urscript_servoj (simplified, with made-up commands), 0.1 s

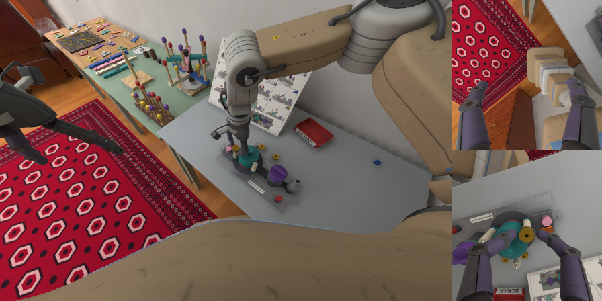R joints 102 4 -109 92 -73 12 156, 358 -111 116, 0 0 -100, 93 38 0, 32, tips 0 -24 146, 0 24 147. L joints 151 39 -122 130 -67 41 -93, 269 240 310, 0 0 -100, 0 -100 0, 126, tips 0 75 146, 0 -74 147. Torso joints 568. Base. Camera 68 -39 566, 53 -6 -84, -15 -99 -2
right: servoj([1.7843, 0.0654, -1.8938, 1.6083, -1.2707, 0.2017, 2.7192])
right: rq_move(191)
right: set_thumb([0.000, -0.024, 0.146])
right: set_index([0.000, 0.024, 0.147])
left: servoj([2.6376, 0.6797, -2.1235, 2.2701, -1.1742, 0.7219, -1.6316])
left: rq_move(0)
left: set_thumb([0.000, 0.075, 0.146])
left: set_index([0.000, -0.074, 0.147])
set_torso([0.568])
set_base([0.000, 0.000, 0.0000])

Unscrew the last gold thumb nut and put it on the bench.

right: servoj([1.7860, 0.0632, -1.8943, 1.6072, -1.2719, 0.2016, 2.7173])
right: rq_move(202)
right: set_thumb([0.000, -0.020, 0.146])
right: set_index([0.000, 0.019, 0.147])
left: servoj([2.6377, 0.6797, -2.1243, 2.2698, -1.1749, 0.7213, -1.6327])
